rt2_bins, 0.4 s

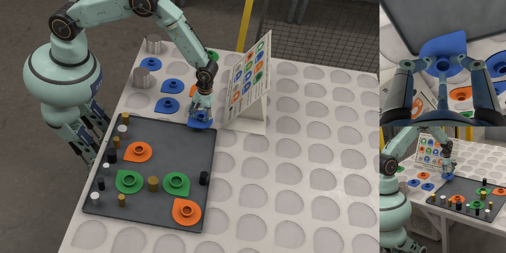R 548 -95 61, 0 0 -100, -70 71 0, 31, tips 0 -23 146, 20 12 146, -20 12 146. Base. Camera 596 -1283 1292, -5 67 -74, 98 16 7

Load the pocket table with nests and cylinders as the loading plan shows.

0 122 218 128 128 128 128 226 128 128 128 128 128 128 128 128 128 128 128 128
